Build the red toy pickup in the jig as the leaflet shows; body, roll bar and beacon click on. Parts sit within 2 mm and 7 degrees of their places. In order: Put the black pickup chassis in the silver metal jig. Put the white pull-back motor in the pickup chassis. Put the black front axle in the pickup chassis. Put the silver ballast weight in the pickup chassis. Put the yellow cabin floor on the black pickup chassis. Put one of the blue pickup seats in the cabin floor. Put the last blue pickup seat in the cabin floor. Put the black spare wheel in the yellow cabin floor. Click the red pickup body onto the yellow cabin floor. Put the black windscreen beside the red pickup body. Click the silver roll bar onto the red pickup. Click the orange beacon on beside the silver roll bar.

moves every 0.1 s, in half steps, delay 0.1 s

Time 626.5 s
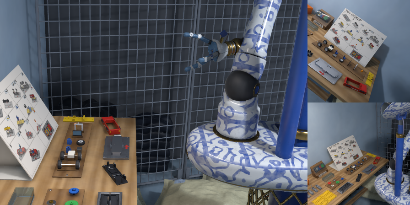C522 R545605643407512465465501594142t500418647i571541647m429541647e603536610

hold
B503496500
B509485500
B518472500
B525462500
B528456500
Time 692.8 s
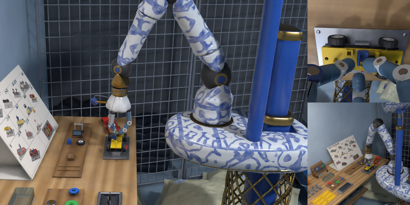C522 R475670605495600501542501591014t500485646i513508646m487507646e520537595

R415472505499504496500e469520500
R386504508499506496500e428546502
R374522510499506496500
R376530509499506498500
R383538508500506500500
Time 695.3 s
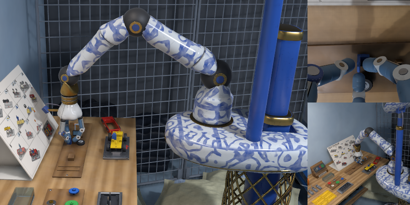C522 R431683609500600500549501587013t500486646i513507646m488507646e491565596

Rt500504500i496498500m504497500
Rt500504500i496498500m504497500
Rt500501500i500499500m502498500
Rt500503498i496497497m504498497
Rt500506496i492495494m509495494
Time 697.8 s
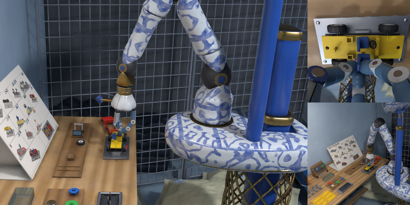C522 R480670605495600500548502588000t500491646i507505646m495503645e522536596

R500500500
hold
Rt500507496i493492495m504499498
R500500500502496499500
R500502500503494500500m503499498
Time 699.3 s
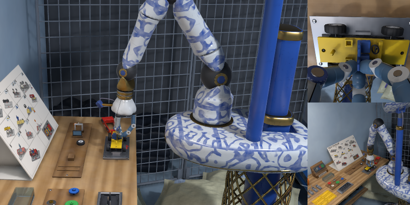C522 R480674605495600501543501590001t500491646i508504646m494504645e519538596

hold
Rt501508496i492491494m503498498
Rt501509495i491490493m505497497
Rt501510494i490489492m506496496
Rt501508496i492492494m505497497
Rt500503499i497497498m502499499
Rt500499500i501500500m499501500
Rt500499500i501501500m498501500
Rt500498500i502501500m498501500
Rt500497500i502501500m497502500
Ri502501500
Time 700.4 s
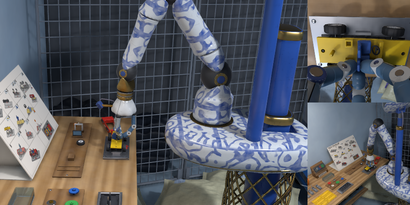C522 R480674605495600501543501590004t500489646i509506646m493504645e519538596

hold
R500496500t500499500i502501500m497501501
R500478500t500499500m497501501
R496458501t500496501i504502501m495503502
R469444503499496498500t500491501i508504501m491505501
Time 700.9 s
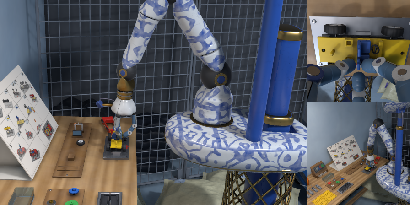C522 R480673605495600501543501590011t500486646i512507646m489506645e520537596

R436444508500490497500t500486501i512507501m487507501
R401464514500486497500t500487500i512507500m488507500e467518507
R378488515499484496500m492505500
R367506517499482496500
R374520516497482497500
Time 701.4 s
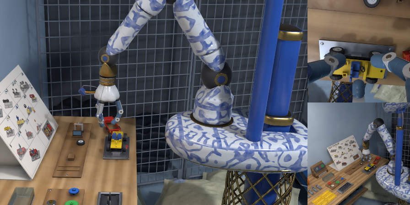C522 R461662608498600500535501594041t500471647i524514646m475514647e517539597

R410548512499488498500
R447574506498494501500
R477574504500496503500
R493558501
R500532500
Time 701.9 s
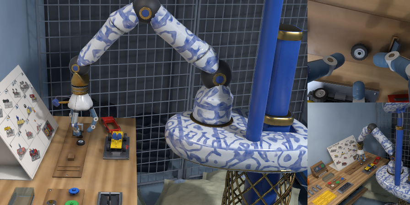C522 R441675611501600499526500597044t500470647i526515646m474515647e498555599

hold
hold
hold
R502510499500504500500
R502520499503508500500
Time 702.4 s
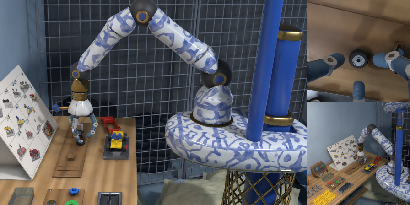C522 R441680611500600499525501597044t500470647i526515646m474515647e497557599

R500526500
R500524500500502500500
R500518500
R500512500t500503500i498499500m502499500
R500506500t500508500i493496500m507496500
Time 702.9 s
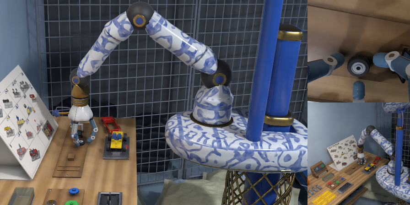C522 R441685611500600500529500596044t500470647i526515646m474515647e494561598

Rt500512500i490494500m508496500
Rt500512500i490494500m500500499
Rt500505500i492495500m499501499
Rt500504500i496498500
Rt500502499i498499499m506497499
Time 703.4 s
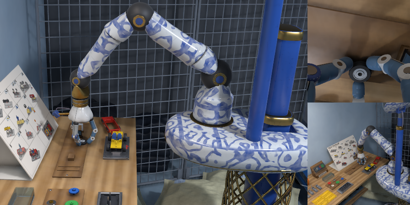C522 R441686611500600500529500596029t500483647i517510647m474515647e494561599

Rt500506497i494496496m512493496
Rt500510495i489493493m517490494
Ri488493493m517490493
R499498498i489494494
R499486498i489495495
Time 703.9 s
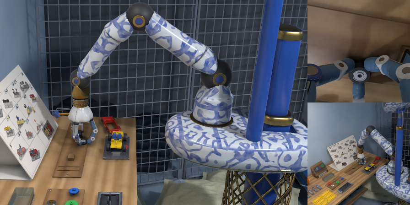C522 R441686611500600500529500596024t500485645i515508645m475514647e494561599

R500468500
R500442500m517491493
R503422500
R516414494500496500500
R534420487500492500500
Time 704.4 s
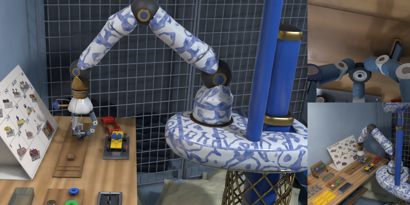C522 R441675610499600500529500596024t500485646i515508645m476514647e499555598

R569446473502482499500
R601474458500474497500
R617492452500468497500
R616504453502468499500
R598522461503474497500i488496495m516490493
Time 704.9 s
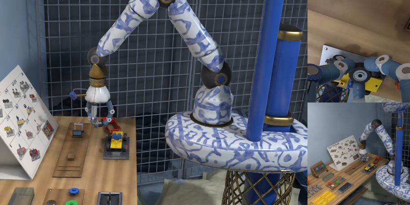C522 R460663602499600500511500599024t500485646i515508645m476515647e516539595

R573536471502482496500
R538540483500490497500
R513536494
R503522500
hold
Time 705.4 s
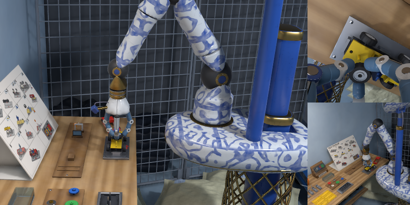C522 R476671596500600501497499600024t500485646i515508645m475514647e519538593

hold
R500500500
hold
R496502498499500498500
R492502494500500497500
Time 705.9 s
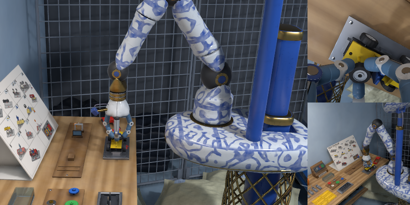C522 R476672596500600501497499600024t500485646i515508645m475514647e518538593

R491504492500500497500
R491504492500500497500
Ri489497495m517490492
hold
hold
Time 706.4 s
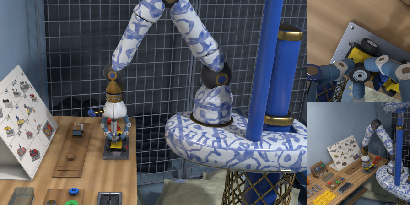C522 R474673594502600501497499600024t500485646i515509645m475514647e516540592

R500500500
R499502498503500500500
R499502498
R499504498
R501504502
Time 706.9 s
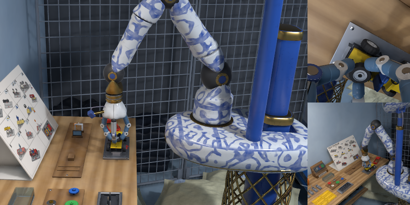C522 R474673594502600502497498600024t500485646i515509645m475514647e516540591

R501504502
R500508500
R500510500
R500512500
R500510500
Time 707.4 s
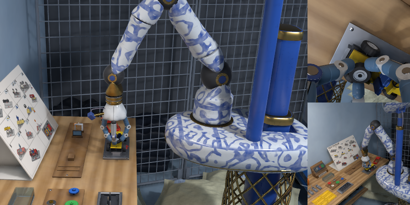C522 R474675594502600502497498600024t500485646i515509645m475514647e514541591

R500506500
R500502500t501507497m518491492
hold
hold
Rt500504498i494498498m509495497
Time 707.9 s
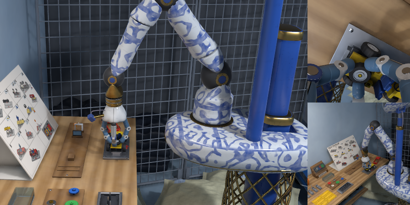C522 R474676594502600502497498600024t500485646i515509645m475514647e513542591

Rt500501500i499500500m500500501
Rt500499500i501500500m499500500
Rt500498500i501501500m499501500
Rt500498499i502501499m499501499
Rt500497499i502502499m498501499
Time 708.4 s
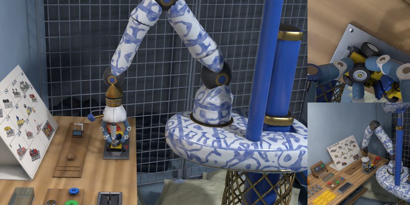C522 R474676594502600502497498600028t500483646i516509646m473515648e513542591

Rt500491500i507504500m496503499
Rt500491501i506504501m497502500
Rt500493501i506503501m499501500
Ri505503502m501500500
R500490500t500498500
